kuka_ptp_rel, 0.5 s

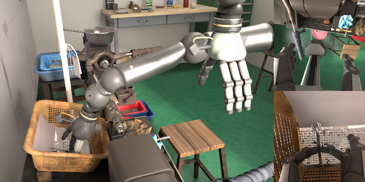R joints 91 14 -134 28 -40 22 -142, 847 -322 790, 46 -4 -89, -5 -100 2, 2, tips 0 -12 129, 23 83 143, 0 8 130, -23 83 143. L joints 150 -6 -127 89 -43 60 -79, 481 -64 1081, 0 0 -100, 0 -100 0, 126, tips 0 76 145, 23 -74 147, 0 -74 147, -23 -74 147. Torso joints 625. Camera 832 394 1342, -27 -86 -43, -95 31 -2

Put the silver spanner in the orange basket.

R: PTP_REL {A1 0.02, A2 0.03, A3 0.02, A4 0.05, A5 0.00, A6 -0.03, A7 0.00}
R: GRIP(4.5)
R: SET_thumb({thumb_x 0.0, thumb_y -3.2, thumb_z 1.4})
R: SET_middle({middle_x 0.0, middle_y 5.4, middle_z 2.3})
